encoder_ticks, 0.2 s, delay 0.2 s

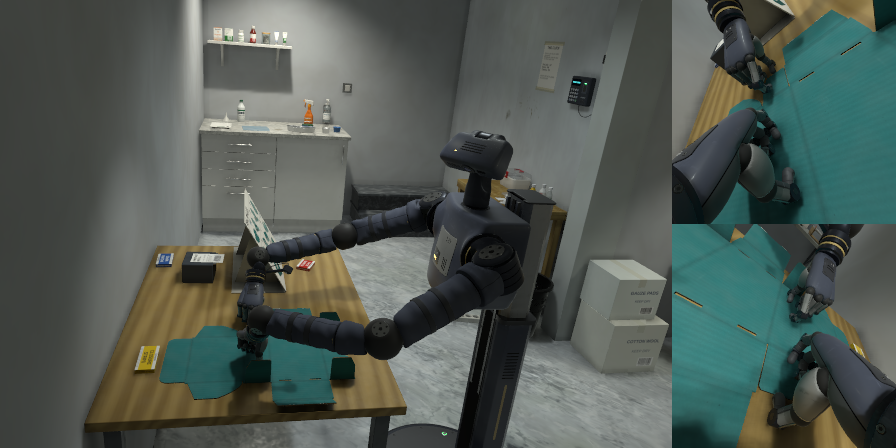R joints 61 23 -62 47 102 -66 -74, 645 -124 1, 2 12 -99, 14 98 12, 29, tips 16 16 107, 16 76 107, 6 43 75, -10 40 66, -21 39 60. L joints 62 16 -65 52 90 -61 -57, 639 48 -1, 1 -2 -100, -21 98 -2, 28, tips 16 -17 106, 16 -77 108, 6 -43 75, -10 -40 66, -21 -39 60. Torso joints 649. Base. Camera 653 1284 861, -16 -93 -34, -99 14 8
2747,2305,1343,2577,3212,1297,1202,29,16,16,107,16,76,107,6,43,75,-10,40,66,-21,39,60,2751,2232,1313,2638,3068,1350,1405,28,16,-17,106,16,-77,108,6,-43,75,-10,-40,66,-21,-39,60,649,0,0,2048

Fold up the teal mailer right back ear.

2759,2310,1345,2604,3207,1289,1234,26,16,18,106,16,76,107,6,43,75,-11,40,67,-21,39,60,2745,2228,1316,2621,3074,1352,1389,29,15,-16,107,15,-77,108,6,-43,75,-10,-40,66,-21,-39,60,648,0,0,2048
